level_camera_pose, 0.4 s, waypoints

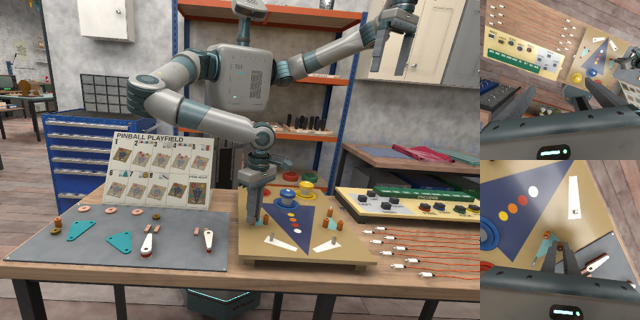R 69 388 648, 0 100 0, -66 0 -75, 16. L 482 -81 839, 0 100 0, -87 0 -49, 128. Base. Camera 452, 2 30 95, 100 -7 0
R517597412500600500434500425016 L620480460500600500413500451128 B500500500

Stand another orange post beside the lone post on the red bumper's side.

R517598412500600500434500425000
